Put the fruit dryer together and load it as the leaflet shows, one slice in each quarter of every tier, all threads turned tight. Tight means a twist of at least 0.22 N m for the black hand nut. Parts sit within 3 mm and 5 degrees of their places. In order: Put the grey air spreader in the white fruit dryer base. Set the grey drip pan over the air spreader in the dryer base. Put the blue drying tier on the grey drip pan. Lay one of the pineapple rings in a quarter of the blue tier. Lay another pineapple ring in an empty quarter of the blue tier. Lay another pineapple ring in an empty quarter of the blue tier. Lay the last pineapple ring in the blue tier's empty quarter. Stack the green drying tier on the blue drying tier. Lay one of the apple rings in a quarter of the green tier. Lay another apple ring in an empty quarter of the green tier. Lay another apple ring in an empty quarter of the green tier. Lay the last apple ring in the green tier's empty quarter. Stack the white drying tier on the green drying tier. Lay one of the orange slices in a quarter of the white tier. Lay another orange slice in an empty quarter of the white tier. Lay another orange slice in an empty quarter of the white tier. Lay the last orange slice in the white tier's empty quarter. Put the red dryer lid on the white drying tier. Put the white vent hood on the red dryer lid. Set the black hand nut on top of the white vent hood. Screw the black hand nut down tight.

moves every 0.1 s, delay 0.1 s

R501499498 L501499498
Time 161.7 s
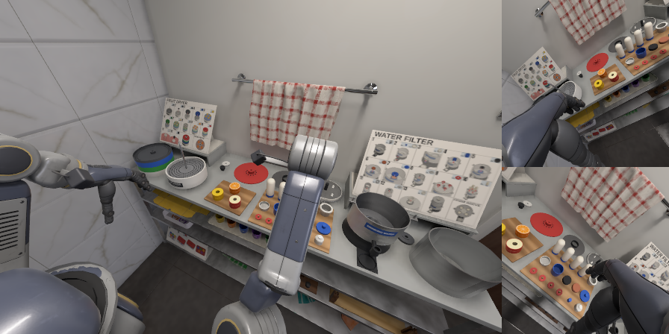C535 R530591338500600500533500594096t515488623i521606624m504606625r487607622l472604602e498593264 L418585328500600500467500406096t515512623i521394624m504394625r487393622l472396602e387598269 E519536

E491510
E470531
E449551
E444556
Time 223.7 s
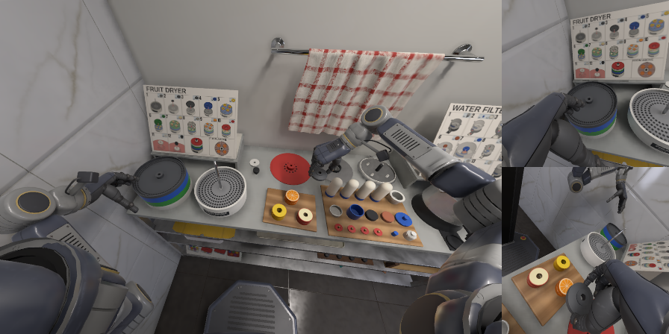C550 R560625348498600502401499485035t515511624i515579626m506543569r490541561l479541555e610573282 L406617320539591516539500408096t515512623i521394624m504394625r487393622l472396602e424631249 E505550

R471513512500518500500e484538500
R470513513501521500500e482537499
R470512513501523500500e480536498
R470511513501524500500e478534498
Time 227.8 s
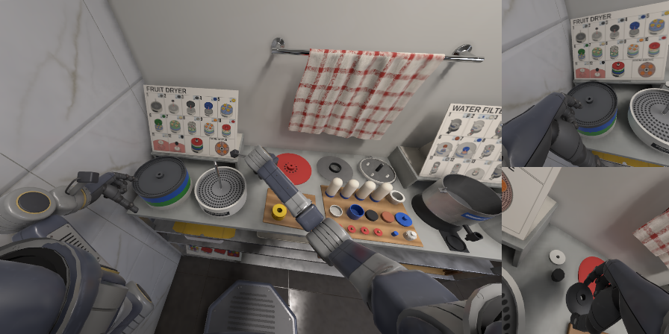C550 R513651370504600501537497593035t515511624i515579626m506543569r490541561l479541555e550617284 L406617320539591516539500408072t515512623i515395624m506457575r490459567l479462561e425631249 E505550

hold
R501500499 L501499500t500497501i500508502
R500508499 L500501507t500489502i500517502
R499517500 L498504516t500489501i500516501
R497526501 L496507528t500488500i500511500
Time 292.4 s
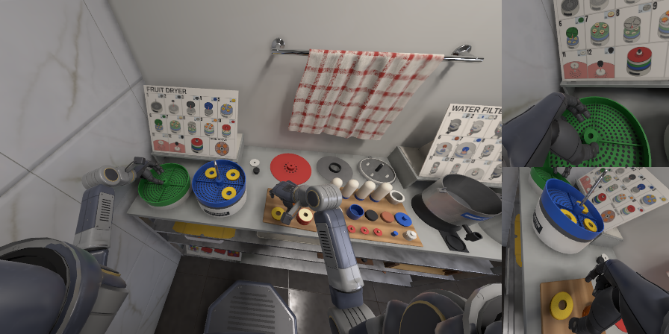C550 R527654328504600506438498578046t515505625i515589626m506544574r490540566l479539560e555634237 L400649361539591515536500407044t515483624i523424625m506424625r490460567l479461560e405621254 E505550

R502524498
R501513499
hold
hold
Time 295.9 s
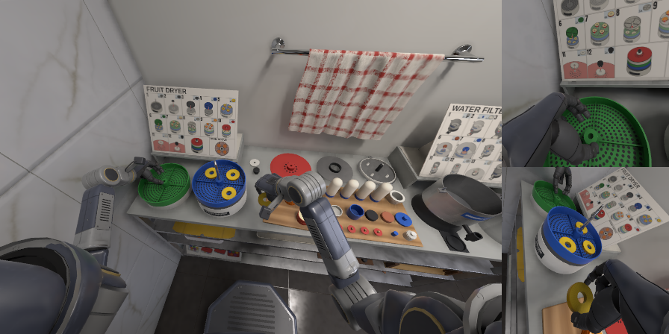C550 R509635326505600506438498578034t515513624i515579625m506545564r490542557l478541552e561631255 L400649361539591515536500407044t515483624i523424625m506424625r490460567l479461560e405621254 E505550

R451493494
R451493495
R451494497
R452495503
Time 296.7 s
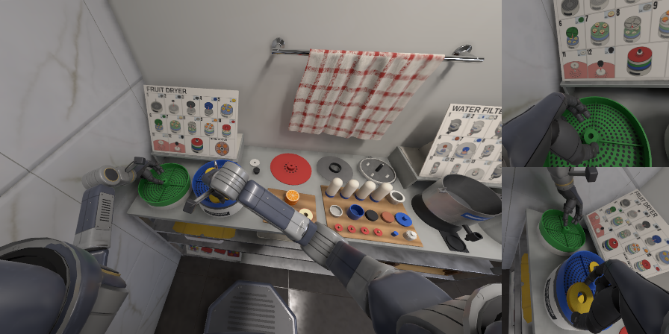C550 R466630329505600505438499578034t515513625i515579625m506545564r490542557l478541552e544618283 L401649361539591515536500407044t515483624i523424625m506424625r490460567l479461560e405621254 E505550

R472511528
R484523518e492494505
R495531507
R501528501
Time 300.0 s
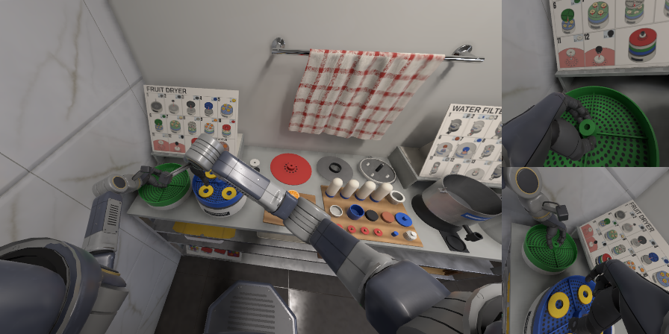C550 R454615341504600506438498578046t515505625i515589625m506543574r490540566l478539560e533602295 L401659360539591515536500407023t515472624i523434625m506433625r491460559l479461553e408623252 E505550

R534472496
R548489495 Lr499499499l500499499
R554499494
R554503494
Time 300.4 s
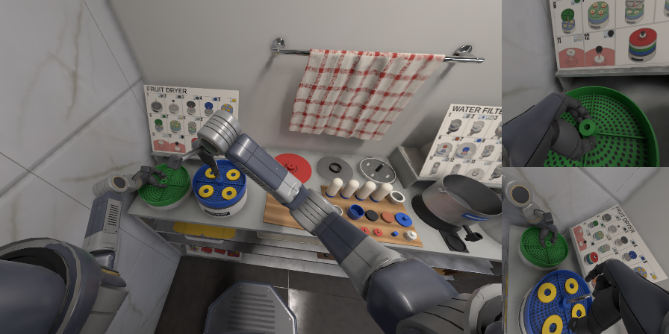C550 R467605340504600506438498578046t515505625i515589625m506543574r490540566l478539560e540603296 L401659360539591515536500407023t515472624i523434625m506433625r490459557l479459552e408623252 E505550

R553507494 Lr500498499l500499499
R553509494
R553509494
R553509494e529516480
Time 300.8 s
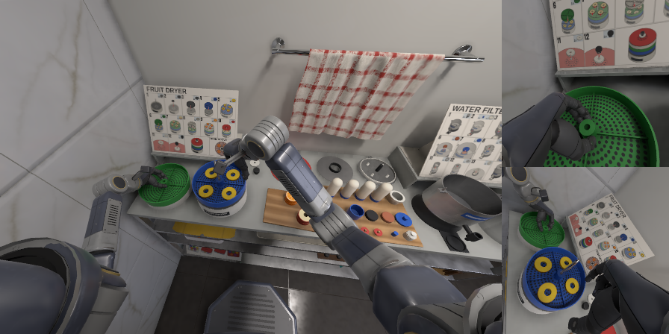C550 R490607338504600506438498578046t515505625i515589625m506543574r490540566l478539560e554612290 L401659360539591515536500407023t515472624i523434625m506433625r490457556l478458551e408623252 E505550

R552509494
R552509494
R552508494
R552508494
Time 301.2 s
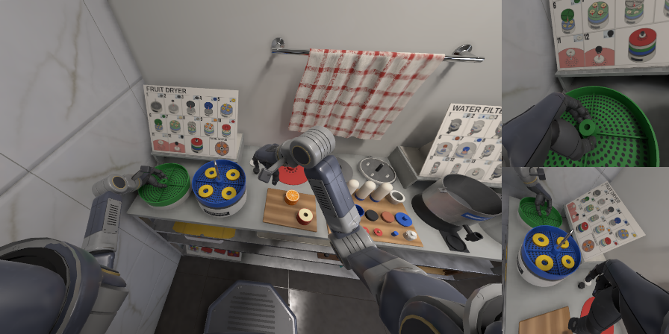C550 R513611335504600506438498578046t515505625i515589625m506543574r490540566l478539560e565619279 L401659360539591515536500407023t515472624i523434625m506433625r490457556l478458551e408623252 E505550

R553509495
R553509495
R552508494
R552508494
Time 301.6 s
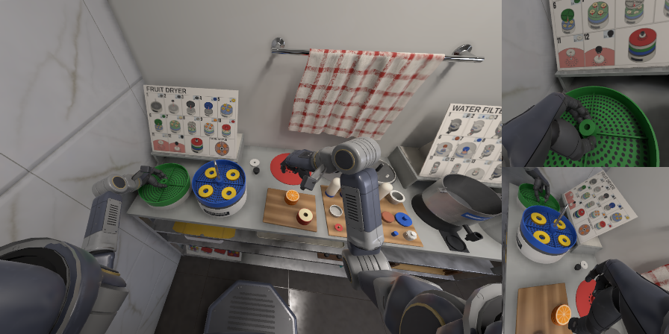C550 R536615333504600506438498578046t515505625i515589625m506543574r490540566l478539560e571624268 L401659360539591515536500407023t515472624i523434625m506433625r490457556l478458551e408623252 E505550

R552509494
R552509494
R552508494
R552508494
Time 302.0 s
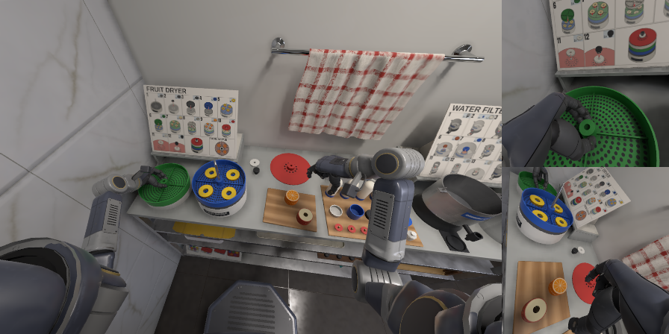C550 R559619331504600506438498578046t515505625i515589625m506543574r490540566l478539560e574626260 L401659360539591515536500407023t515472624i523434625m506433625r490457556l478458551e408623252 E505550

R552508495
R552508495e516495494
R551508494
R547508494
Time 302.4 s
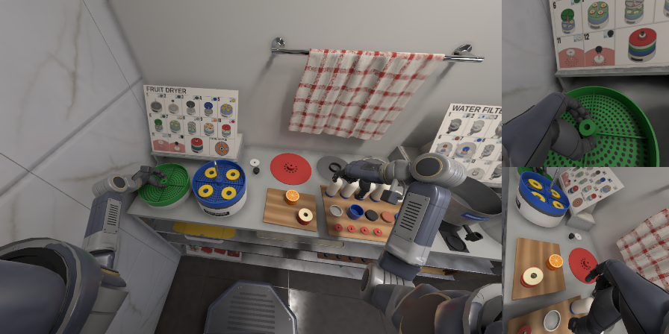C550 R582623329504600506437498578046t515505625i515589625m506543574r490540566l478539560e580625257 L401659360539591515536500407023t515472624i523434625m506433625r490457556l478458551e408623252 E505550

R536506496
R524504497
R512501498
hold
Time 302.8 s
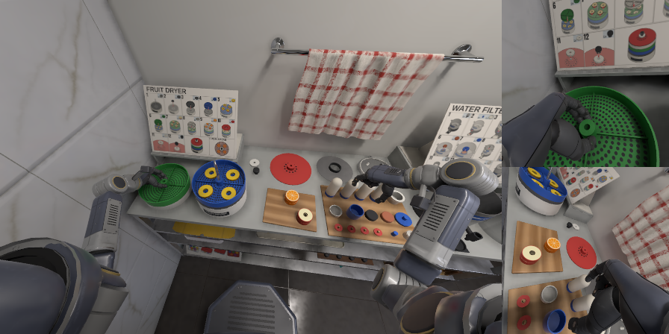C550 R598626327504600506438498578046t515505625i515589625m506543574r490540566l478539560e584623256 L400659360539591515536500407023t515472624i523434625m506433625r490457556l478458551e407623252 E505550

hold
hold
R500500499
hold
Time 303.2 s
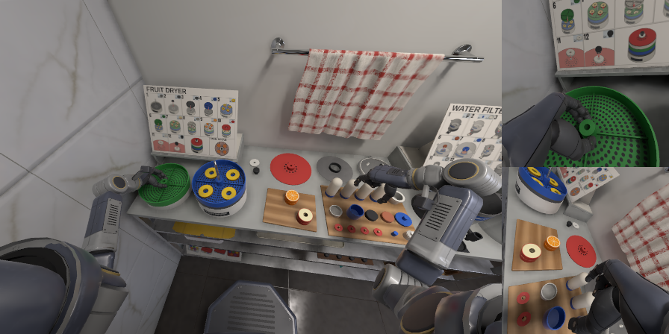C550 R599626327504600506438498578046t515505625i515589625m506543574r490540566l478539560e585623256 L400659360539591515536500407023t515472624i523434625m506433625r490457556l478458551e408623252 E505550

L499499499
hold
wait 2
L500488499
L500475499
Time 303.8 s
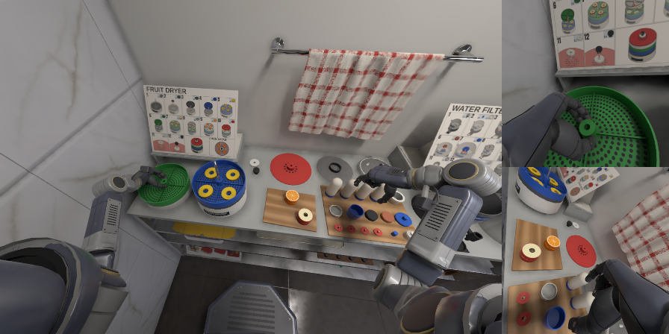C550 R599626327504600506438498578046t515505625i515589625m506543574r490540566l478539560e585623256 L400659360539591515536500407023t515472624i523434625m506433625r490457556l478458551e408623252 E505550

L500461499
L500452499e483488506
L500447499e479484508
L501446499e479482510
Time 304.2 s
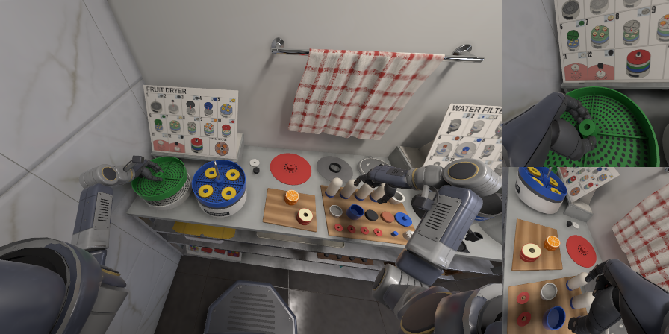C550 R599626327504600506438498578046t515505625i515589625m506543574r490540566l478539560e585623256 L400644360539591516536500407023t515471624i523434625m506433625r490457556l478458551e403620254 E505550

L504446499t500489497i500506498e480481512
L508447498e481480513
L516450497e484481514
L525454496e487482515
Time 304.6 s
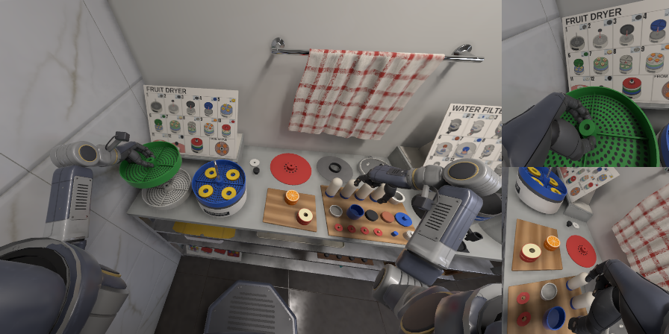C550 R599626327504600506438498578046t515505625i515589625m506543574r490540566l478539560e585623256 L402621360539591516536500407023t515472624i524434625m506433625r490457556l478458551e394612258 E505550

L535462494e492486515
L542470493e496490516
L548480493e501495517
L551488492e504498518
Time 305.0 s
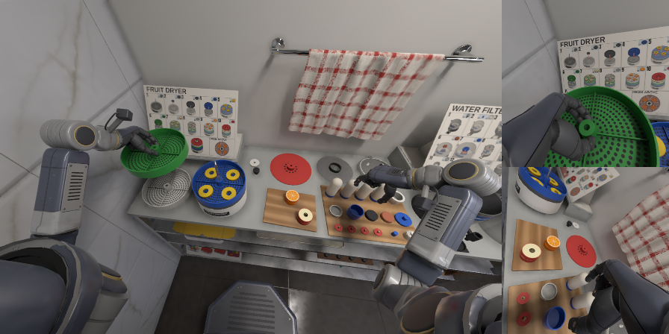C550 R599626327504600506438498578046t515505625i515589625m506543574r490540566l478539560e585623256 L419603358539591516537500407023t514472624i524435625m506433625r490457556l478458551e391605267 E505550

L552494492e507500518
L552498492500501500500e509500520
L553500491t502488497m499507497e510499522
L552499491500501499500e512498525
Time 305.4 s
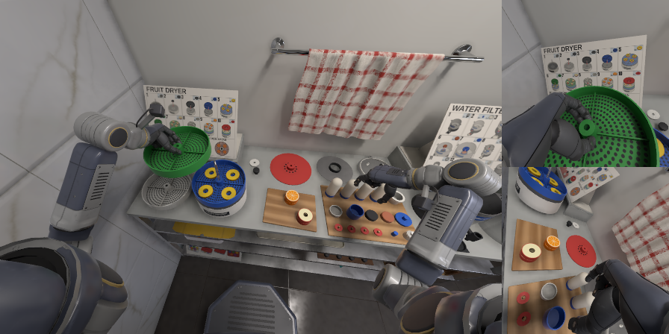C550 R599626327504600506438498578046t515505625i515589625m506543574r490540566l478539560e585623256 L439601355539591515536500407023t514472624i524435625m506433625r490457556l478458551e393605273 E505550

L549499492e514496527
L545500493e515496526
L531505494e512500515
L516509496
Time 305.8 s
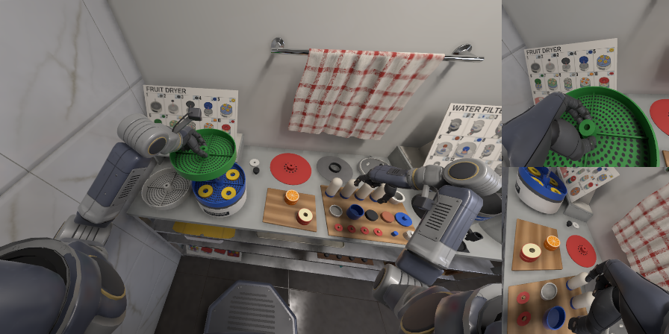C550 R599626327504600506438498578046t515505625i515589625m506543574r490540566l478539560e585623256 L461601352540591515536500407023t515472624i524435625m506434625r490457556l478458551e399604284 E505550

L506506498
hold
L499500499
hold
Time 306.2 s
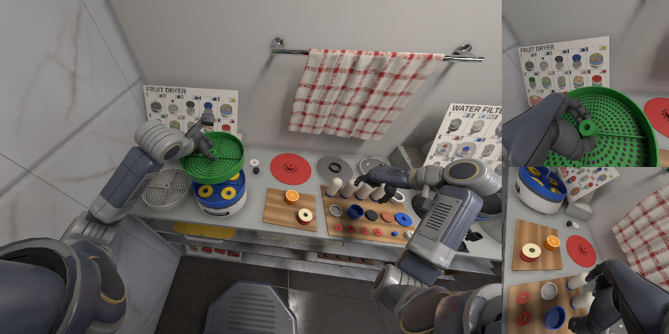C550 R599626327504600506438498578046t515505625i515589625m506543574r490540566l478539560e585623256 L465604351540590515535500406023t515472624i524435625m506434625r490457556l478458551e401605285 E505550

L500500499
L500504499499501500500
L500510499
L499513499
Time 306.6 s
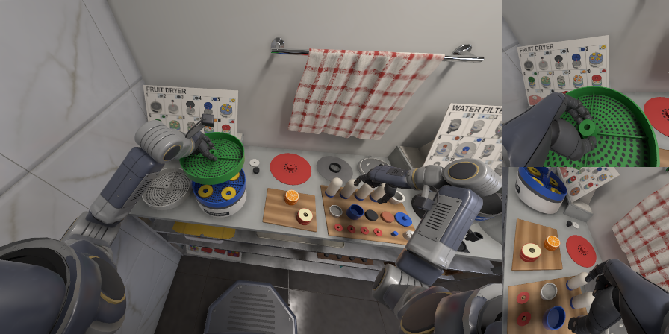C550 R599626327504600506438498578046t515505625i515589625m506543574r490540566l478539560e585623256 L465605351540591514535499406023t515472624i524435625m506434625r490457556l478458551e401606284 E505550

L499514499
L500517498
L500521498e502511486
L499529499e503514480
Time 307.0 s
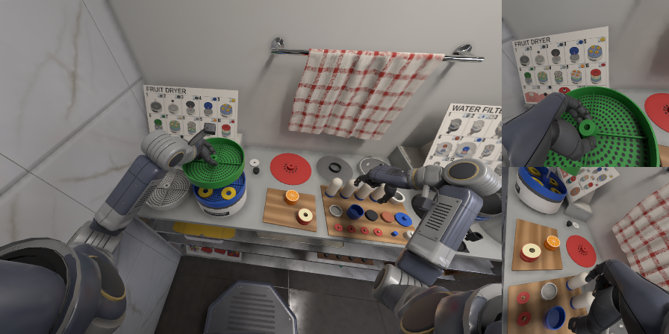C550 R599626327504600506438498578046t515505625i515589625m506543574r490540566l478539560e585623256 L465612351540591514534499406023t515472624i524435625m506434625r490457556l478458551e403610279 E505550

L499536499e507517475
L500536499e509517475
L500532499e509514479
L500523499
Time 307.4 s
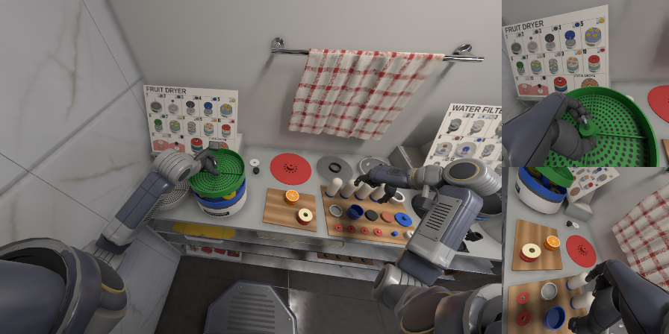C550 R599626327504600506438498578046t515505625i515589625m506543574r490540566l478539560e585623256 L465628351540591514534499406023t515472624i524435625m506434625r490457556l478458551e406619267 E505550

L500514498
L499507498
hold
hold
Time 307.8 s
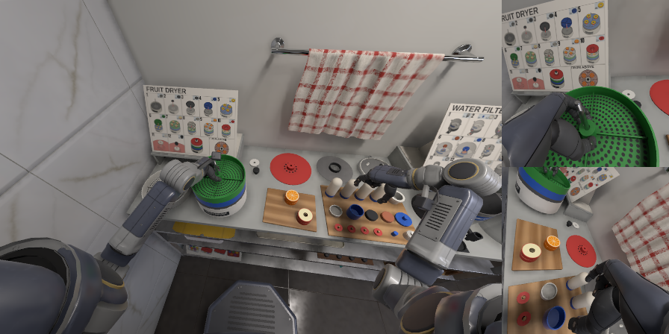C550 R599626327504600506438498578046t515505625i515589625m506543574r490540566l478539560e585623256 L465634351540591514535499406023t515472624i524435625m505434625r490457556l478458551e407621264 E505550

L500499499
Lt500491498i499504499m500504499
Lt500497500i500501500m500501500
Lt500501500i500499500m500499500
Lt500502500i500498500m500498500
L500500499t500503500i500497500m500497500
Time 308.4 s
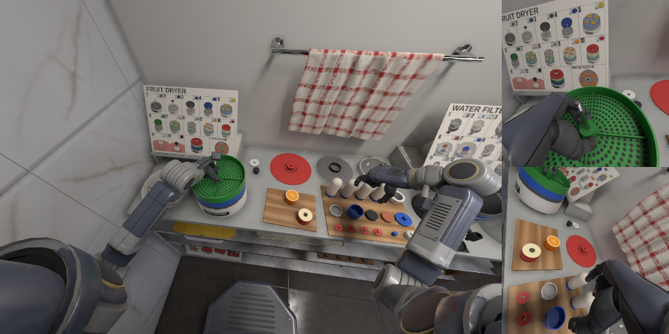C550 R599626327504600506438498578046t515505625i515589625m506543574r490540566l478539560e585623256 L465634351540591514535499406025t515474624i524434625m506433625r490457556l478458551e407621264 E505550

Lt500504500i500496500m500496500
Lt500508500i500493500m500493500r500502504l500502504
Li500493500r500501503l500501503
Lm501496500r500502507l501502506
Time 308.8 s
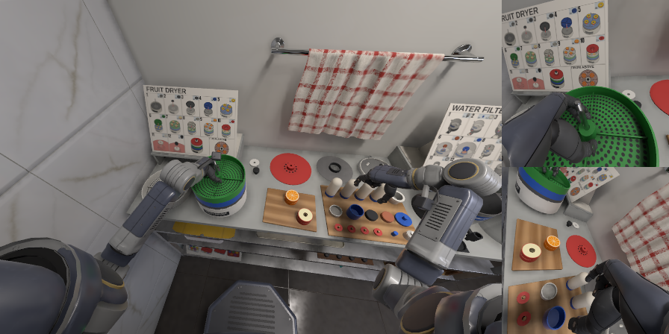C550 R599626327504600506438498578046t515505625i515589625m506543574r490540566l478539560e585623256 L465634351540591514535499406040t515481624i524426625m506426625r490458559l478459553e407621264 E505550

Lr500500504l501501503
L498498499r500500504l500500503
L495489497r500500502l500500502
L490478495500500501500t500504500i500496500m500496500r500500502
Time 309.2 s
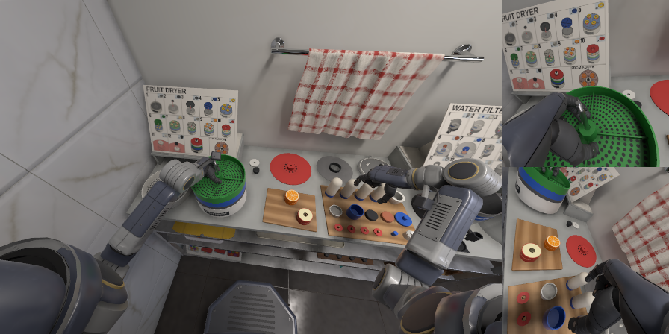C550 R599626327504600506438498578046t515505625i515589625m506543574r490540566l478539560e585623256 L465633351540591514535499406043t515482624i524424625m506424625r490459563l478460557e407621264 E505550

L486465493500503502500t500512500i500488500m500488500e483483515
L485456492499506504500t500512500i500488500m500488500r500501501l500500501e477474522
L489456491498510507500r500501501e477469526
L496461490498514509500r500501501e481467528
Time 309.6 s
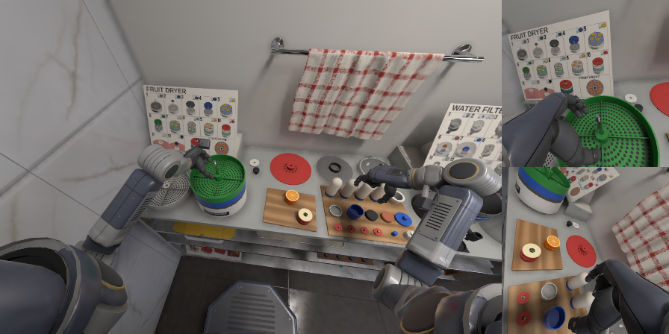C550 R599626327504600506438498578046t515505625i515589625m506543574r490540566l478539560e585623256 L459615348535593510526500404067t515494624i524412625m507412625r490460565l478460559e398611272 E505550

L506470489499516509500l501500501e487471527
L517478488499517509500e494475527
L529487487500517508500e503480528
L540495486500517507500e511485530
